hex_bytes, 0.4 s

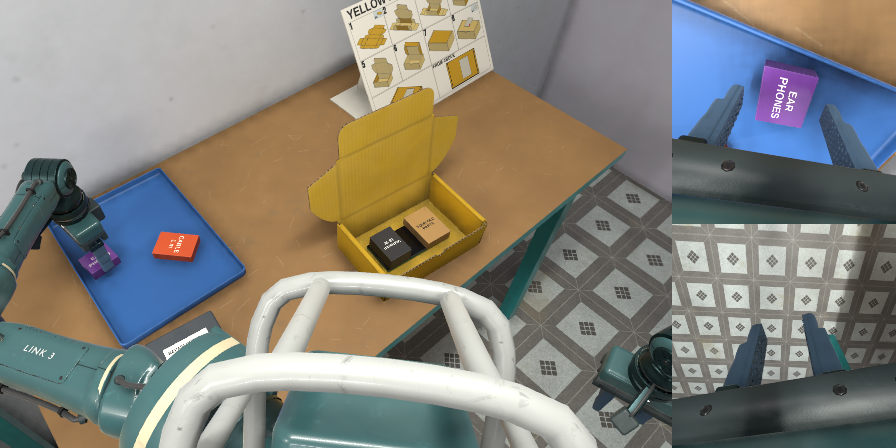R 406 784 279, 1 100 2, -83 0 56, 35. L -468 833 603, -1 100 1, -74 -2 67, 73. Base. Camera 879, 0 78 63, 100 1 0

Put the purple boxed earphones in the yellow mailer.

800800800800800800AE28007F5900800800800561800800800
